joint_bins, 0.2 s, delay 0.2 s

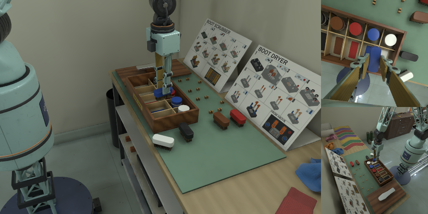R joints 13 37 127 -2 15 -19, 620 -134 968, 2 -1 -100, 14 -99 1, 33. Torso joints 222. Base. Camera 229 -1028 1525, 32 76 -56, 92 -39 0

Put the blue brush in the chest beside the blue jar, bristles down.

127 129 130 129 125 134 0 128 128 128 128
